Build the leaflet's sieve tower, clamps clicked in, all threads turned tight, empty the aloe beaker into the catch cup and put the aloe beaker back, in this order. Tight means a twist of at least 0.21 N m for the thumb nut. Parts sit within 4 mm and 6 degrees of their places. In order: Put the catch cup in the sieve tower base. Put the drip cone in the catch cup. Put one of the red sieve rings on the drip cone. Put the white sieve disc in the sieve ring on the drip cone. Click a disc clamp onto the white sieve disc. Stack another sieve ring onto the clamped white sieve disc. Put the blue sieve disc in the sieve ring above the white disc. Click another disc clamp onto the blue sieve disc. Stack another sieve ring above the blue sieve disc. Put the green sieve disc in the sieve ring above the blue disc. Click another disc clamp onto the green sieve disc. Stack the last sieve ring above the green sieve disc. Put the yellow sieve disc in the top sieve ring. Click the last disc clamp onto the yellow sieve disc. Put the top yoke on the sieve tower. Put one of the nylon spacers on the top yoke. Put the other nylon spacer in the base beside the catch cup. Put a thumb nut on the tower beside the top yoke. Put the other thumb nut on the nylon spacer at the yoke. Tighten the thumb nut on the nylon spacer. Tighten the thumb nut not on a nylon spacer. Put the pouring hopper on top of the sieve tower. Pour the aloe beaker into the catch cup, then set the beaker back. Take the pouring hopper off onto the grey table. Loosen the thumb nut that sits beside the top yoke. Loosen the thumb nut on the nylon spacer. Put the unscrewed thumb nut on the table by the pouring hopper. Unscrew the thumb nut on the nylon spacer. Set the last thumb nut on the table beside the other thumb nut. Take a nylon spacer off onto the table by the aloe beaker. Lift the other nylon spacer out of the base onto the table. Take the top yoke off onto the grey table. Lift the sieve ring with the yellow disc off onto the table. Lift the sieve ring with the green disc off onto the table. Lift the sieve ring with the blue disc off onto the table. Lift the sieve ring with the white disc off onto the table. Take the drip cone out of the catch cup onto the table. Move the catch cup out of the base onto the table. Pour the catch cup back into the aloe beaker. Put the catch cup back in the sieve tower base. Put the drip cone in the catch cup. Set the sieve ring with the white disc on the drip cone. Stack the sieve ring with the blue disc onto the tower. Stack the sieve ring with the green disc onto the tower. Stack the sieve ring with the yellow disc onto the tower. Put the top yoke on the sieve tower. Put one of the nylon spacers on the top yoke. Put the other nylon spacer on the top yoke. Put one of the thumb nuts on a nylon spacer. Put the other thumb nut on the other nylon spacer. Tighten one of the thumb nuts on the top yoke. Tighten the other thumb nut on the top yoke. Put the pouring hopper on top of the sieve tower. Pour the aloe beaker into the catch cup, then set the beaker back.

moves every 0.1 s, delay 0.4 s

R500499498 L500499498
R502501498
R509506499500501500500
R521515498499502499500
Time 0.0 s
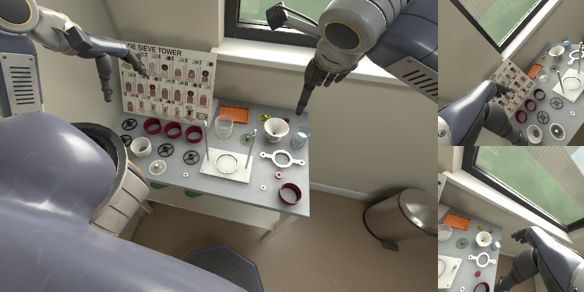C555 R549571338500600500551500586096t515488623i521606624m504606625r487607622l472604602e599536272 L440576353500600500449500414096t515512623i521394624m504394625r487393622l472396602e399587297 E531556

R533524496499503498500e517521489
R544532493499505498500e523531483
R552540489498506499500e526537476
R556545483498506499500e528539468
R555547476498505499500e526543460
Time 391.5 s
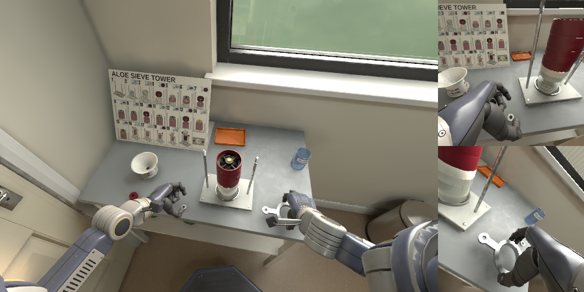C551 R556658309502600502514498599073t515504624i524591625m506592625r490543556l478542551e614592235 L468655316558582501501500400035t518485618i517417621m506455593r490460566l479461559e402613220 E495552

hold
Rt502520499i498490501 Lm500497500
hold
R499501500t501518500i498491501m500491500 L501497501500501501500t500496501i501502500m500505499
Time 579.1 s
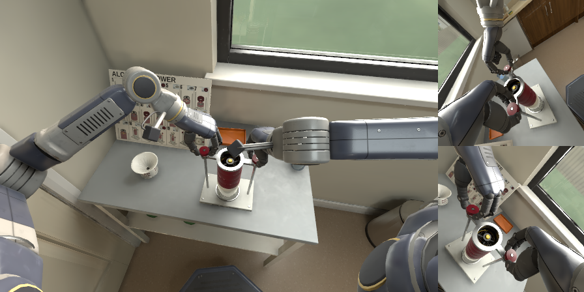C551 R524606327499600499493501600019t510531623i525561624m506570625r490543556l478542551e606543299 L487606335501600500400501502020t521470624i524434625m506435625r490457556l478458551e400575296 E495552

Rm499478490 Lt494466484
Rt503520493i498493498m499488496 Lt496482494i498510497m500509497
R506499499499502499500t494495501i500501500m499500500 Lt501500500i500500501m499500500
R507499497499490499500t491486504i501504501m501504501 L500499500501489501500t500502500i500499500m500499500
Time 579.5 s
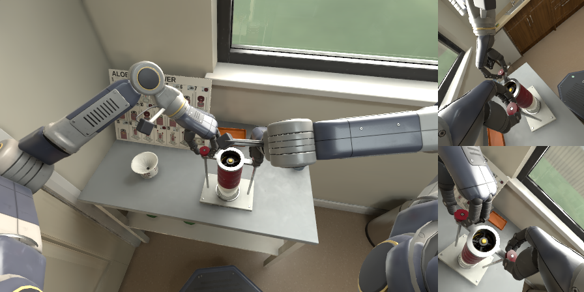C551 R524606328499600500506500600017t517532623i523560624m506568625r490543556l478542551e600543305 L488606335501600500401501515020t521469624i524434625m506435625r490457556l478458551e403574298 E495552

R506499497500470499500t491484504i501506501m501505500e530500467 L500499499501469501500t499503500i500498500m500498500
R506500496500458499500t490484503i501506500m501506500e539500454 L501499499500458501500t499504500i499498499m500497500
R507500495500457499500t489478505i500508501m500506500r500499502l500499501e532499455 L502499498500458500500t498508500i499495499m500494499r500501502l500501501
R507501496500460499500t486471506i500508501m500503501r501497503l501497503e522494464 L502499498500461500500t496507500i499495499r500502505l500500503e496510493
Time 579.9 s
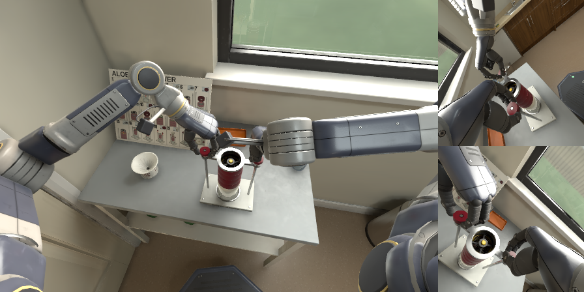C551 R524606328499600500505500600005t525543619i523559623m505567625r490543556l478542551e601542304 L488606334501600500401501514022t522470624i524432626m505433625r490457556l478458551e403574297 E495552

R507502500501463500500t484472504i500507501m500500501r500498506l500499504e514497474 L503499499500463500500t495505501m501497500r500501504l500501503e509527498
R502500502501464501500t492488501i500504501m500499500r500499504l500499503 L502500500500464500500i500500501r500503504l501502506e517531502
R499499501500465501500t500501500r500500503l500500506e508524494 L500500500500465500500r500502504
R498498499500474501500t504507500i500501500r500500502 L499499499501474500500t499500500i500502500l500500503
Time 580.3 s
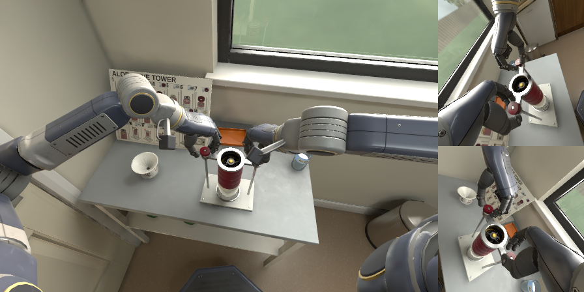C551 R524605327501600499449502586024t523531622i524567624m506574625r490542557l478541551e613542290 L487606335500600500410500457033t520476624i524428625m506429625r490457557l478459552e396572293 E495552

R499499498501487501500i500501500r500500502 L499499499501488500500l500500502
Rr500500502 L499499498500497500500r500500502
Rr500500502
Rr500500502 Ll501500501
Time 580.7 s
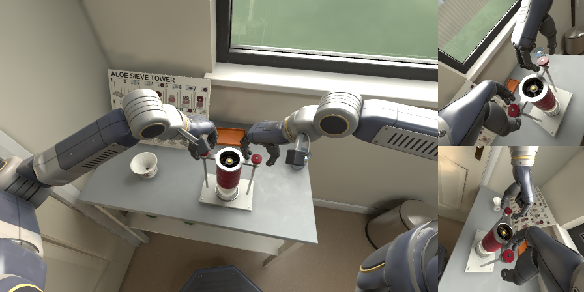C551 R524606328500600499413501550043t512515624i524572625m506573625r490540562l478539557e617545282 L487606335500600500443500418038t516479625i524426626m506427625r490460563l479461557e400582293 E495552

Rr500500502 Lr500499501
Rt500505500i500495500m500496500 Lt499495500i500504500m500505500
R500500498t500508500i500492500m500492500 L499501499i500510500m500510500
R500501498t501514498i499493499m500494499r500500499l501500499 L499501498t500495500m500505500
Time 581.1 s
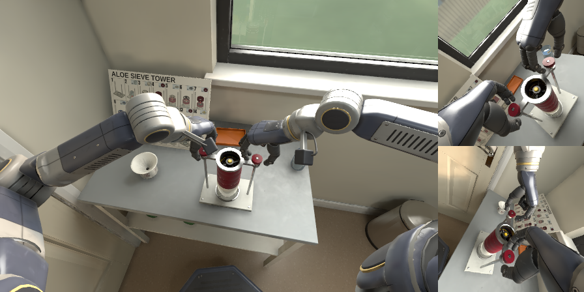C551 R524606328500600500410500544038t515520624i524573625m506573625r490540564l478540559e618549282 L487606335500600501448501414037t516479625i523427625m506427625r490460565l478461559e402582294 E495552

Rt500502500i500497500m500498500r500500501l501499500 L499500498t500495500i500504500m500505500
Ri500497500m501500500r500500501 Lt500495500i500499500m500503500
Rt502520494i499490498m500490497r500500499l500500499 Lt501489497i499507498m500506498
R500499499500503500500t504539483i497480493m499481492r500500497l500500497 L499500499500502500500t503470488i498517494m499514493r500500498l500500498
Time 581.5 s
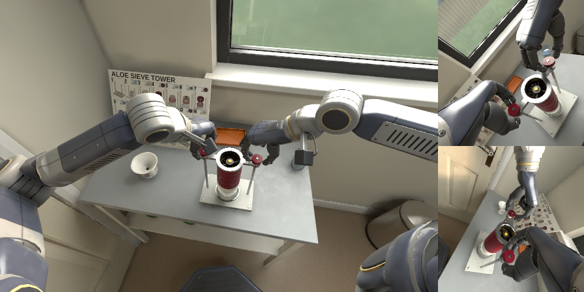C551 R525606328500600500410500544028t515525624i524568625m506568625r490540566l478540559e618549282 L487606335500600501448500415027t515475625i524433625m506433625r490460566l479461560e401582294 E495552

R500499499500512500500t507548473i497476489m498476488l501500497 L499500499500512500500t504466485i497520493m499516492r500500497
R500499499500521500500t506546474r500500497l501501497 L500499499500522500500t503469487i498518494l501500497
R500499500500526499500t507546474i496476490m502475488r500500497 L500499499500526500500t503466485i497521493m499516493r500500497
R499499500500527499500m506479490l500500498 L500499499500526500500t502462482i497524491m499517492r500500497l501500498
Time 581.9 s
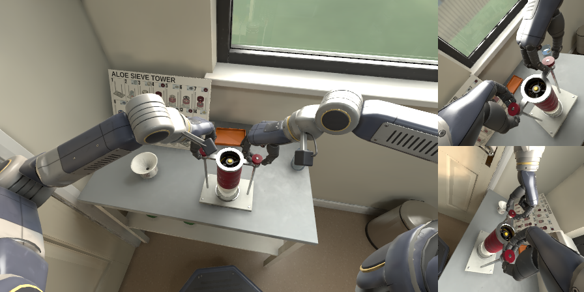C551 R525606328500600500411500545023t515527624i524565625m506566625r490540566l479539559e618549282 L487606334500600501448500415023t515473625i524434625m507435625r490460566l479461560e401582294 E495552

R499499501500527500500t509542477i494478491m506480490r500500497l500500498 L500499499500526499500t501461481i496525491m500517492l500500498
R500499500500527500500t511538481i497480492m504481491l500500498e492511518 L500499499500527499500t500463482r500500497l500500498
R500500499500527500500t511532486i498484494m501484493r500501497l500501498 L501499498500527500500t498465484i498524491m500515493l500500498
R501500500500527500500t513524491i497489496m504488495r500501497l500501498 L501499497501527501500t495468486i499522492m499513494r500499497l500499498
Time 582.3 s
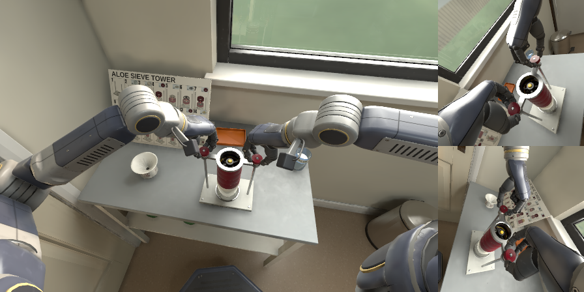C551 R525606327501600499428501570017t511531623i525563625m499563624r490540562l479540555e617543282 L487606335500600500424500435020t518471624i524434625m505438624r490460562l479460556e399583292 E495552

R500499499500527500500t514519494i497492497m502491496 L501499497501527500500t494471488i499519494m499511495l500499498
R500499499500527500500t516514497i496493498m500492498r500501498e477497529 L500499497500527500500t493475490i497516495m501509496r500499498l500499498
R499499498500527500500t516513497m500494498l500501499 L500499497500527500500t493478492i497514496m501508497r500499498l500499498
R498499498499525500500t517517495i497490497m500493497r499501499 L500499497500524500500t492481493i497513496m501507497
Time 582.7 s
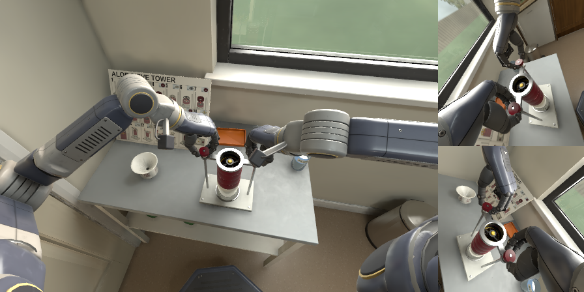C551 R525606327500600500460500592018t506530623i526562624m505565625r490540559l479540553e614545289 L487606335500600500405500469019t521471624i524434626m506439624r490460559l479460554e399583291 E495552

R496499497499515500500t517520494i498487496m499493497r499502499 L500499497500515500500t492481494i498514496m501506498r499499499l500499499
Rt518524491i497485495m499493497 L499499498r499498499
Rt519527490i497483494m499492497 Lt493477492m500507497e500496502
Rt519527489
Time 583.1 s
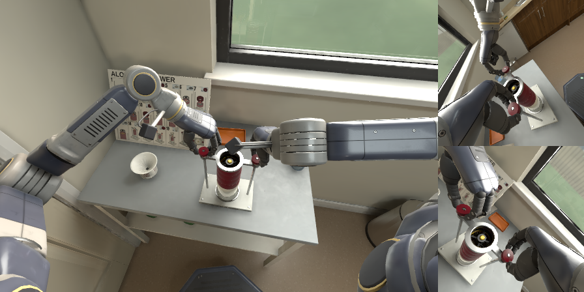C551 R525606328500600500499500600018t507530623i524565625m506562624r490541556l478541551e605544299 L487606334501600500400501507020t519472624i524434626m506438624r490459556l478459551e403582295 E495552

Rt520526489i497482493
Rt520525490i497482494m500495498 Lt494475491i498514495m500508496
Rt520522492i497485495m500496498 Lt495474490i498515495m501509496
Rt519519494i497487496m500497499 L497499498t495473490
